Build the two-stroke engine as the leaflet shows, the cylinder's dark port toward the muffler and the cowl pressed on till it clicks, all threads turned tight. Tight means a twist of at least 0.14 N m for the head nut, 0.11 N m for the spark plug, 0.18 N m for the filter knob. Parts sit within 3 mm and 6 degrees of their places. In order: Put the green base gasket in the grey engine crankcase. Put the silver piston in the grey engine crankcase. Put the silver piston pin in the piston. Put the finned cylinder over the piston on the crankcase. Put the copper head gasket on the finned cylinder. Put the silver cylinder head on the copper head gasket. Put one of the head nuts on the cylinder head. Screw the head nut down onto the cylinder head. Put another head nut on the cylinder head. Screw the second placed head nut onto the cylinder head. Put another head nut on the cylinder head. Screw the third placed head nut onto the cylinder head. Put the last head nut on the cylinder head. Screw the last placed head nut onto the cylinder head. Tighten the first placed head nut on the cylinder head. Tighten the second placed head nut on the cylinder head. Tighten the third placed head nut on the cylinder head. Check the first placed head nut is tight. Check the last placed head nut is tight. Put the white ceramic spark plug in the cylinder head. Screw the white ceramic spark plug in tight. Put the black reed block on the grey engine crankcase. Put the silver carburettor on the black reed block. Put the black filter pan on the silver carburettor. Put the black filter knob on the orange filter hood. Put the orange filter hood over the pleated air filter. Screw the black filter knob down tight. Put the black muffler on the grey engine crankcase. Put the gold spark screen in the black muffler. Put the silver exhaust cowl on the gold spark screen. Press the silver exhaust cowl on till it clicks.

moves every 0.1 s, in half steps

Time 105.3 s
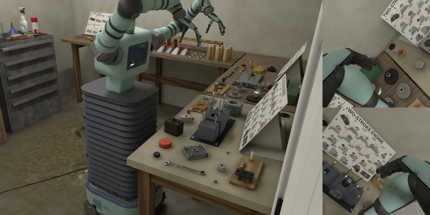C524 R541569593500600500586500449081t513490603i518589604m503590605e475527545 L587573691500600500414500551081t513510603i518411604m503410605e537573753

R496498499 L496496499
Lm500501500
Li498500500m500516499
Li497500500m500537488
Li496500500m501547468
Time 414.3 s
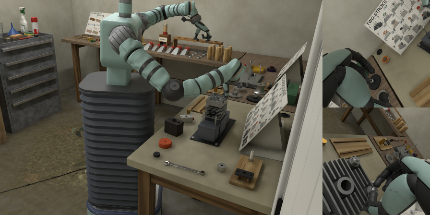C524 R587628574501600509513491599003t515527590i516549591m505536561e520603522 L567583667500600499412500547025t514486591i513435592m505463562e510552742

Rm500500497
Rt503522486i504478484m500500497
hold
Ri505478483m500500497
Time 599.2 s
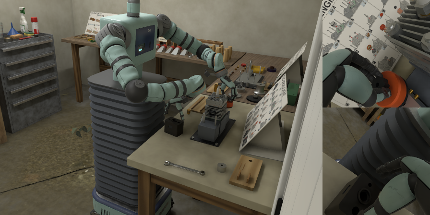C524 R526650562500600500422500563081t513489603i518589604m503590606e484601513 L594638591500600500421500561020t514477604i516445605m502444605e571600680

Lt501466483i501524489m502513494
Lt499473489i501519493m501511496
Lt500470486i502522491m501512495
Lt499471488i500520492m501511496
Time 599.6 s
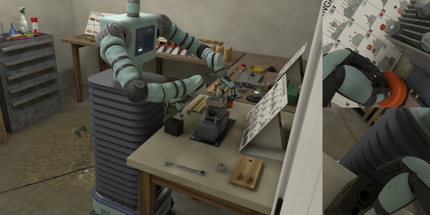C524 R526650562500600500422500563081t513489603i518589604m503590606e484601513 L594638591500600500421500561020t514477604i518445605m502444605e571600680

Lt499473489i499519493
Lt500470487i501522491m502512495
Lt501466484i501524490m502514494
Lt501463481i501526488m502515494
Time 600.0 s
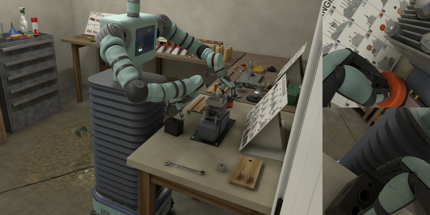C524 R526650562500600500422500563081t513489603i518589604m503590606e484601513 L594638591500600500421500561020t513477604i516445605m503444605e571600680

hold
Lm501515493
hold
hold
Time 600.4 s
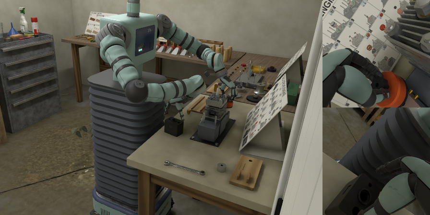C524 R526650562500600500422500563081t513489603i518589604m503590606e484601513 L594638591500600500421500561020t512477604i517446605m504444605e571600680

L499496504500502500500
hold
hold
L499496504500520500500
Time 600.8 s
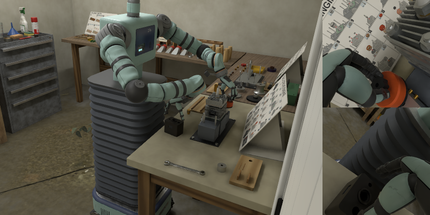C524 R526650562500600500422500563081t513489603i518589604m503590606e484601513 L594638591500600500423500564020t511477604i517446605m504443605e571600680

L499496504500540500500
L501496504500548500500
L501496504500550500500
L501496504500550500500
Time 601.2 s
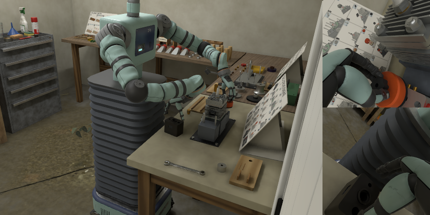C524 R526650562500600500422500563081t513489603i518589604m503590606e484601513 L593638591500600500451500587020t511477604i517446605m504443605e573596684

L501496502500550500500
L501496502498550499500
L501496502498550499500
L501496502500550500500
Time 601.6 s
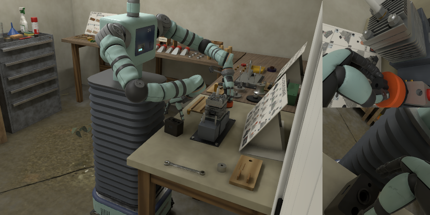C524 R526650562500600500422500563081t513489603i518589604m503590606e484601513 L593638591500600500487500599020t511477604i517446605m504444605e574593686

L502496501500548500500
L502496501500530500500
Lt504462480i500524489
hold
hold
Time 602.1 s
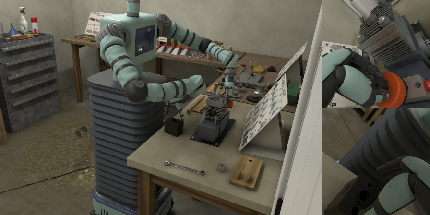C524 R526650562500600500422500563081t513489603i518589604m503590606e484601513 L593638592500600500504500600020t511477604i517446605m504444605e575592684

L502496501500522500500
L502496501500546500500
L502496501498554499500
L502496501498554499500
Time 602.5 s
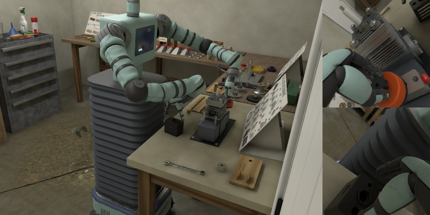C524 R526650562500600500422500563081t513489603i518589604m503590606e484601513 L593638592499600500531500595020t511477604i517446605m504444605e575592680

L501496498501552498500
L501496498501550498500
L501496498500532500500
hold
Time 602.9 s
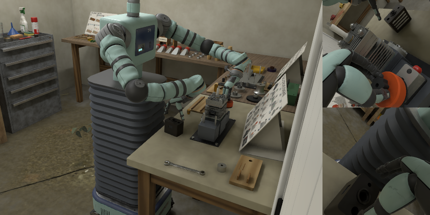C524 R526650562500600500422500563081t513489603i518589604m503590606e484601513 L594638592500600500560500580020t512477604i517446605m504444605e576591673

hold
L498498499
hold
hold
hold
L498498499
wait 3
Lt503463481i500523490m500514494
L499496498t501481494i500511497m500507498
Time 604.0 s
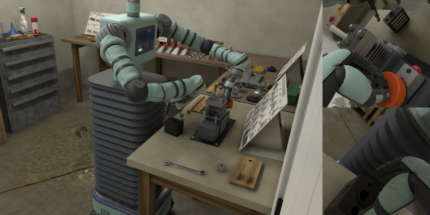C524 R526650562500600500422500563081t513489603i518589604m503590606e484601513 L594638592500600500561500579020t512477604i517446605m503444605e576591673

L501496496500502500500t500501500i501500500m501500500
Li500499500m501499500
Lt499501500i499499500m501498500
Lt499501500i499499500m500498500
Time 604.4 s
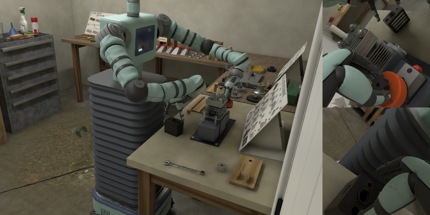C524 R526650562500600500422500563081t513489603i518589604m503590606e484601513 L594638592500600500561500579024t513480604i517444605m504442605e576591672

L498496499t499502500i499497500m500497500
Lt499507500i500492500m500493500
L498496499500498500500i501491500m500496500
Lt500504500i501495500
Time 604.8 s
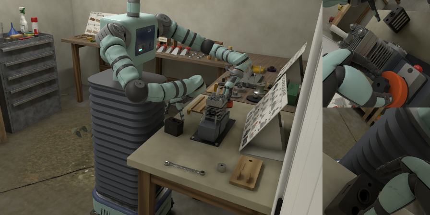C524 R526650562500600500422500563081t513489603i518589604m503590606e484601513 L594638592500600500561500579036t512485604i517437606m504437605e576591672

Lt501500500
L498496501500496500500i500501500
L498496501501476498500
L498498501501454498500
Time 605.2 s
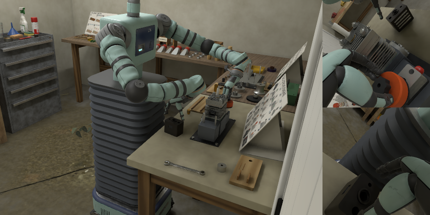C524 R526650562500600500422500563081t513489603i518589604m503590606e484601513 L594638592500600501554499584037t512485604i517436606m504437605e576591674

L499498504498444499500
L499496502498444499500
L498498501500444500500
L496498499500444500500
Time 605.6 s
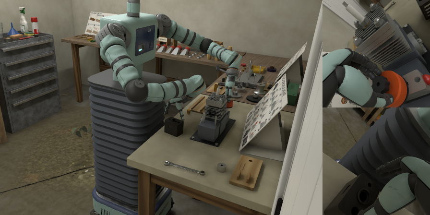C524 R526650562500600500422500563081t513489603i518589604m503590606e484601513 L594638592500600501514499599036t513485604i517436606m504437605e575591683

L496496499498444499500
L498496499498442499500
L498496499500442500500
L498498499500444500500
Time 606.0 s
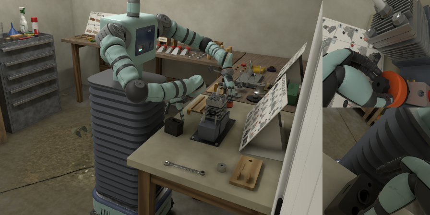C524 R526650562500600500422500563081t513489603i518589604m503590606e484601513 L594638592500600500470500595036t513485604i517436606m504437605e575591686

L498498499500444500500
L498498499500442500500
L498496499500442500500
L498496499500442500500e490526472
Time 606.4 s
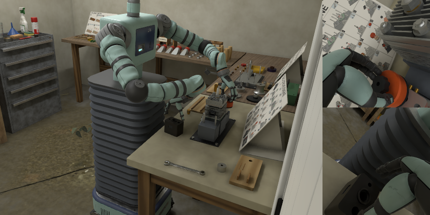C524 R526650562500600500422500563081t513489603i518589604m503590606e484601513 L594638591500600500432500574036t513485604i517436606m504437605e574594683

L498498499501444498500
L498498499501448498500
L498498501500466500500
hold
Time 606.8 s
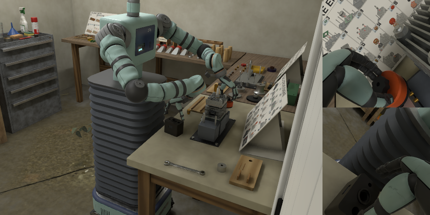C524 R526650562500600500422500563081t513489603i518589604m503590606e484601513 L594638591500600499411500545036t513485604i517436606m504437605e572599677

L498498501
hold
Lt500497500i500503500m500503500
Lt500495500i500506500m500505500
